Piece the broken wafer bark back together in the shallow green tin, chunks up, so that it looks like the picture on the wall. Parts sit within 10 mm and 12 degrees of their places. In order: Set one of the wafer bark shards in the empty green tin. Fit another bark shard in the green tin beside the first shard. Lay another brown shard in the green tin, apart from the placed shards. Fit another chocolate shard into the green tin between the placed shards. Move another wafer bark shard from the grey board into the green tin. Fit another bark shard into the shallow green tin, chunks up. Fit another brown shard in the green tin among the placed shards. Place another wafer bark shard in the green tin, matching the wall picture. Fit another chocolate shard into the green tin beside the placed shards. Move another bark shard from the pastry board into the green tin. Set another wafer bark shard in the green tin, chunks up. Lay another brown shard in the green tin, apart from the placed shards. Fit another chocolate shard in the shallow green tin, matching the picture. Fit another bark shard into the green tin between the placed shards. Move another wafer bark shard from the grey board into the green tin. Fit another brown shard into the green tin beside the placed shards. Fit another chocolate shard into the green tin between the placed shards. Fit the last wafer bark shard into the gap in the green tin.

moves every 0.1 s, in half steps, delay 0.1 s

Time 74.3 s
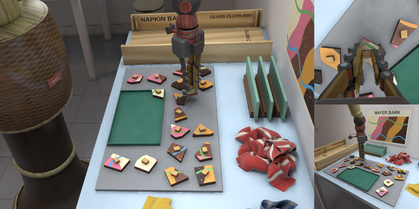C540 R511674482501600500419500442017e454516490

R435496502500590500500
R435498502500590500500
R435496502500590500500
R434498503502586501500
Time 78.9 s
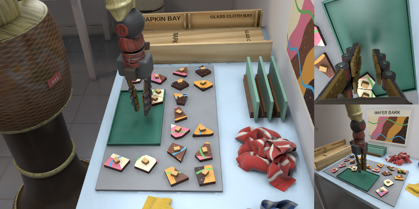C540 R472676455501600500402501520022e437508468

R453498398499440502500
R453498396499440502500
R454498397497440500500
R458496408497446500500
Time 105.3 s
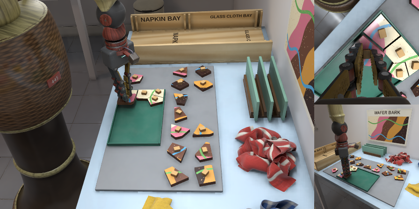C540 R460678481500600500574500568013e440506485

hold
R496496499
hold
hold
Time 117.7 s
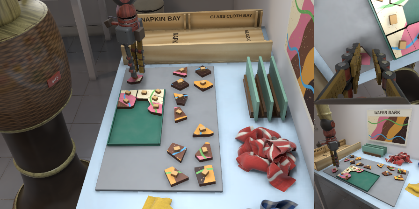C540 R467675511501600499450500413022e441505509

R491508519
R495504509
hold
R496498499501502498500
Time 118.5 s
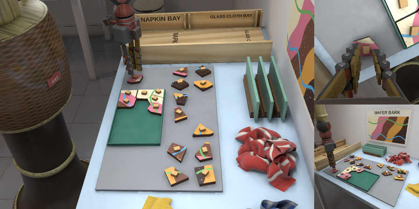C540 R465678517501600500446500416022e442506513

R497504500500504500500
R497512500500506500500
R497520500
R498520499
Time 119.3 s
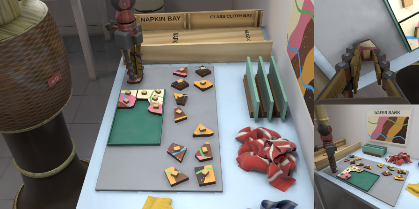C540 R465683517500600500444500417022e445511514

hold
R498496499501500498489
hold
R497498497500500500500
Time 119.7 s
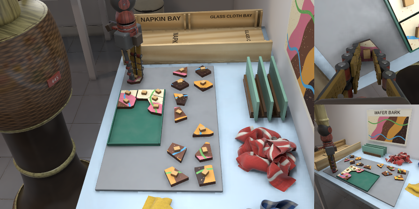C540 R465683517500600500444500417022e445511514

hold
hold
hold
R497496500
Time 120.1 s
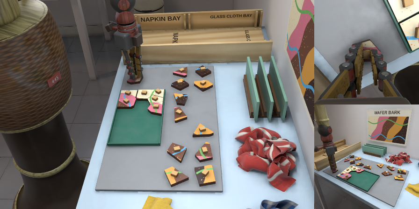C540 R465684517500600500444500417013e446512514

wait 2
R497482500
R498468499500498500500
R501458490500490500500
R500458479500476500500
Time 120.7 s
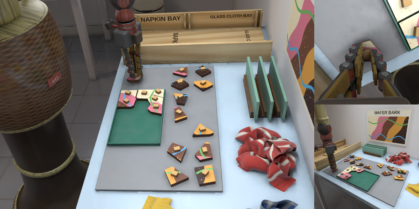C540 R465680517500600500445500417013e443507513

R505464464500454500500
R505474451500436500500
R508484438500420500500
R509492431499408502500
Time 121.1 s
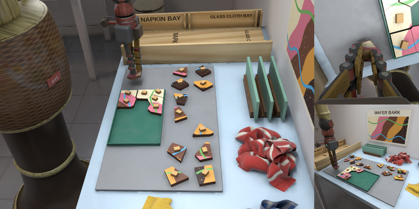C540 R466674510501600500470500405013e441503508

R510496427497402500500
R512498425498400499500
R512498425498400499500
R512496428498404499500
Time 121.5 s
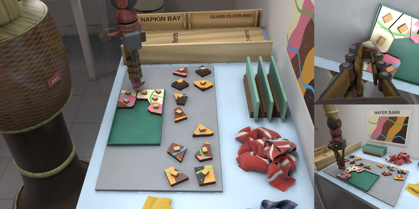C540 R469674496500600500535500406013e441503497

R508496436497412500500
R506498444497424500500
R506506460497444500500
R502512473498462499500
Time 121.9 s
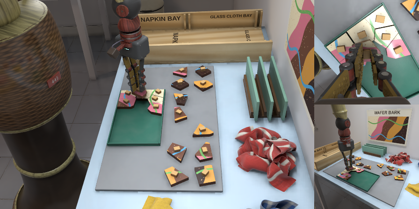C540 R472674481500600500586500448013e442505487

R500520484500478500500
R499524492500490500500
R500516497
hold
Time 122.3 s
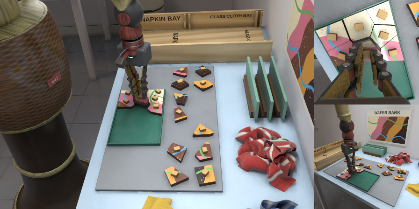C540 R472678479500600500592500460013e444508485

hold
hold
R496498499
R496500499
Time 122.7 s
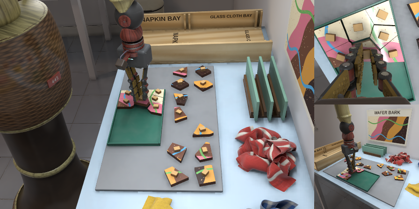C540 R472679479500600500592500460013e444509485

R496504499
R496506499
R497508500
R497506503500498500500
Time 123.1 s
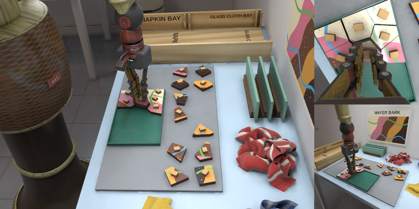C540 R472680479500600500592500460013e445510484

R499504504
R497504503498498499500
R499504502
R497502500
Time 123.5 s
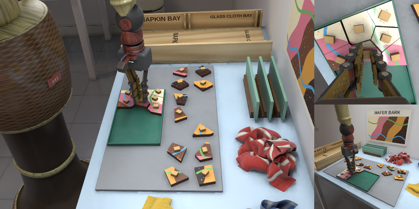C540 R472682479500600500592500461013e446511485

hold
hold
R497498500500500500509
hold
hold
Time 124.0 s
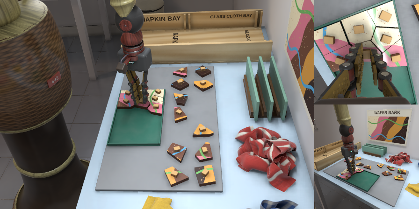C540 R472682479500600499592500462013e446512485

hold
hold
hold
R497494497
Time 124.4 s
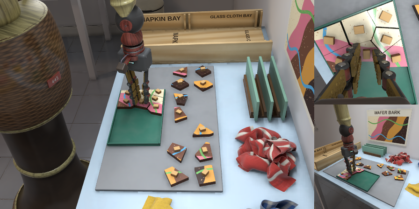C540 R472682479500600499592500462022e446512485

R497482497
R498468496
R503462487501506498500
R509466474502514501500
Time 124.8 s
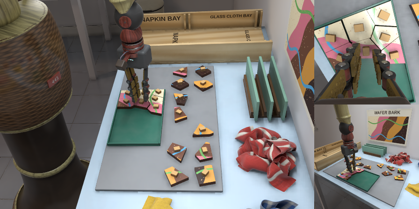C540 R472679479500600499592499461022e445509485

R519480450502526501500
R533492428500536500500
R539498409500546500500
R543498399500552500500
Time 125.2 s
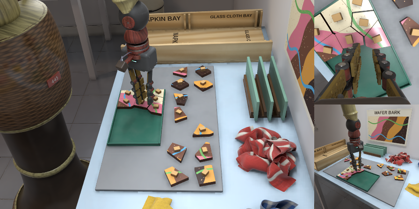C540 R477676468500600500583500444022e443508480

R546496395498554499500
R544496395498554499500
R546496395498554499500
R544496398500554500500
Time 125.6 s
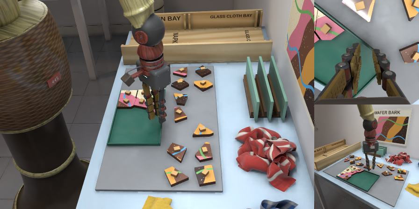C540 R487676447500600501555501417022e444512468

R540496408499548502500
R534496421497542500500
R524502442498530499500
R516504461498520499500
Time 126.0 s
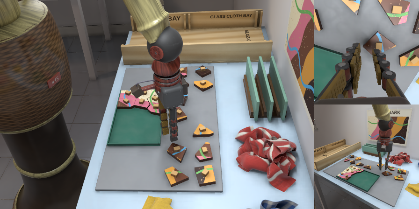C540 R496676429499600501525501403022e445518458

R507504477498512499500
R504502490
R498502499498502499500
hold
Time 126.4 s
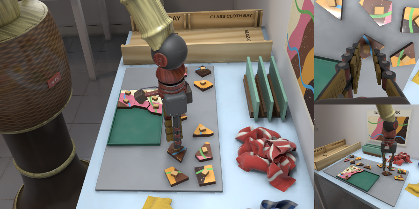C540 R498677424500600500518500402022e446521455

hold
hold
R499504502
R499512502
R497520500
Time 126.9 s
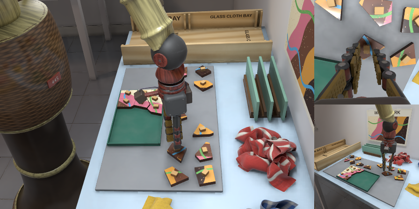C540 R498678424500600500518500402022e447523455

R498522499
R498518499
R497510500
R497502500
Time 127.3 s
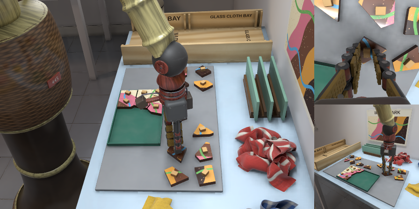C540 R498683424500600500518500402022e448526454

R497498500
R497498500500500500489
hold
hold
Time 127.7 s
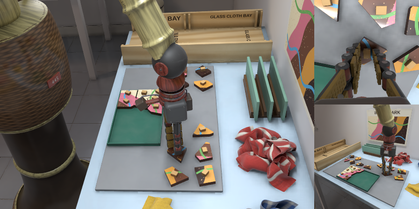C540 R498683424500600500518500402022e448526454

hold
hold
hold
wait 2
R499480502
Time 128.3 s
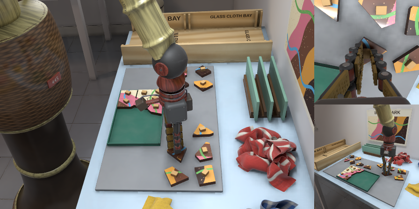C540 R498684424500600500518500402013e448526454

R497466503
R489456509500496500500
R476460522500494500500
R462466541500490500500
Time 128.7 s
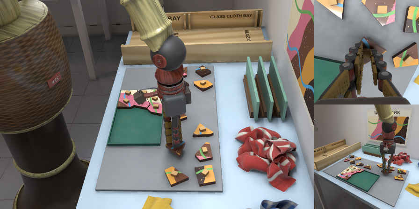C540 R496677426500600500520500402013e445520456

R447474558500486500500
R433486574500480500500
R426492582500478500500
R421498588502478501500
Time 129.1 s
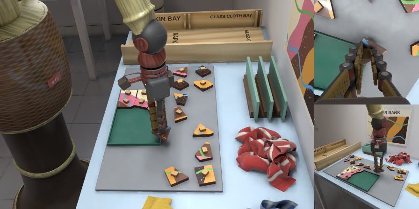C540 R486674438501600499530499405013e442513461

R422498586502478501500
R422498586502478501500
R425498583502478501500
R432496576502480501500
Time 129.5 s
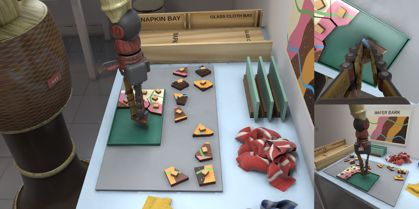C540 R468674458500600499547499412013e437505472

R441498565502482501500
R455504549503486500500
R467514532503492500500
R483522514500496500500
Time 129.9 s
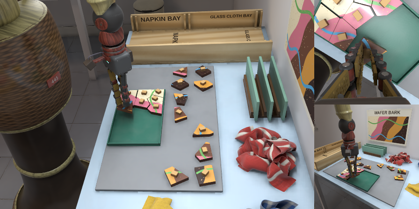C540 R459674468501600500555500416013e436503476

R489526506
R497516503
hold
hold
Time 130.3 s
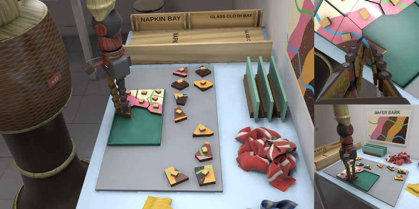C540 R458679470500600500556500417013e438507476

hold
hold
R498502499
R498506499
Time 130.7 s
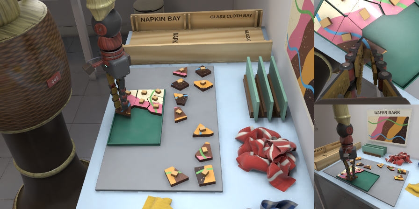C540 R458679470500600500556500417013e438507477

R498508499
R497506500
R493506505
R492506506
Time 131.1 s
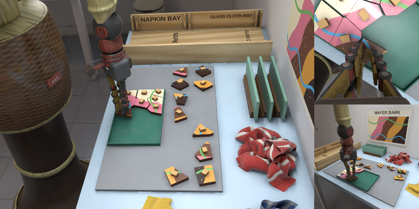C540 R458681470500600500556500417013e439509476

R495506503
hold
hold
hold
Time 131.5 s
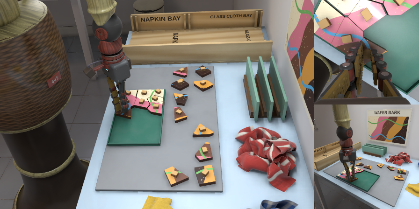C540 R457683470500600500556500417013e440510476

R497498500
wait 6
R497498500500500500509
hold
hold
hold
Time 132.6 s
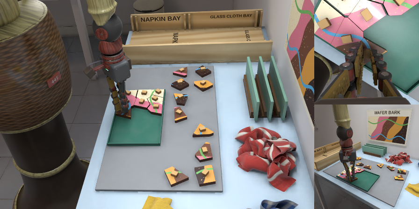C540 R457683470500600500556500417013e440510476

hold
hold
R498496499
hold
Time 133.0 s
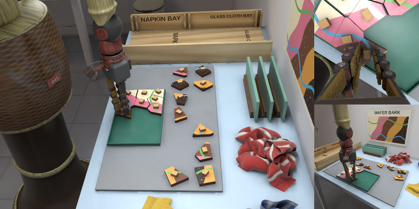C540 R457683471500600500556500417022e440511476

hold
R496486499
R497470500
R505462507501498498500
R517466517
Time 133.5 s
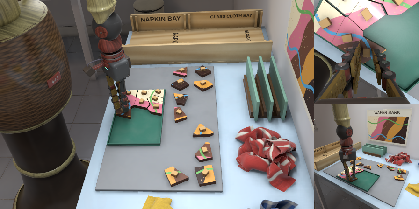C540 R458679471500600500556500417022e438506477

R534478534
R550488549
R563496565
R573498574500498500500
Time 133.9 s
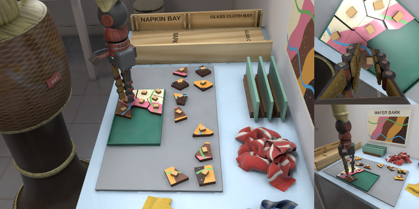C540 R464676477500600500557500418022e440505483

R576498580
R576496580
R578496578501498498500
R579496579
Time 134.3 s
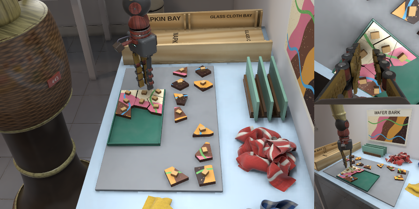C540 R479676493500600499557499418022e446507496

R579496579503498500500
R579496579503498500500
R572496573
R561496564501498498500
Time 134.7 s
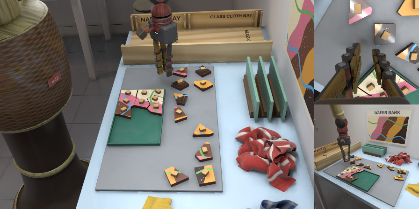C540 R496676509499600500559500419022e451512507

R544498546
R529502531
R515504516
R508502509
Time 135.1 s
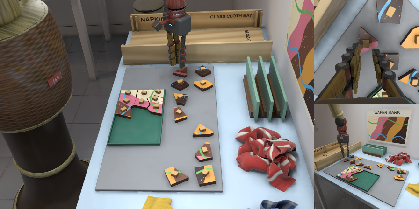C540 R506676520499600500559500420022e455516514

R500500503
hold
hold
hold
hold
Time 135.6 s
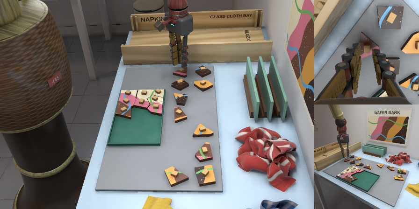C540 R508677521500600500559500420022e455517514

R497498497
hold
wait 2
R497504500
R497514500
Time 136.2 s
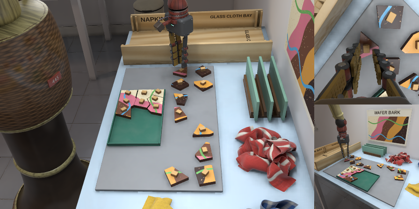C540 R508677521500600500559500419022e456517514

R497520500
R500520500
R498516499
R496512499
